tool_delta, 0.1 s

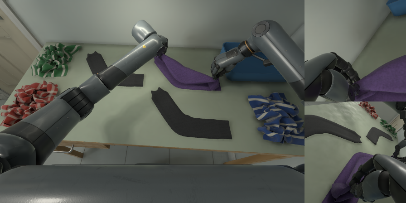R 307 498 421, 7 100 1, -100 7 3, 0, tips 17 51 122, 25 60 124, 6 48 125, -13 49 121. L 44 507 573, 5 100 7, -51 8 -86, 0, tips 18 -50 119, 25 -64 124, 6 -61 124, -14 -59 121. Base. Head 0 60. Camera 1369, 0 87 50, 100 0 0

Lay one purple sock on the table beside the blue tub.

R494499510501500500500t503521489i498487495m500491494r500501500 L500493510496500500500t502486493i499512496m500507497r500500500 B500500500 E500500
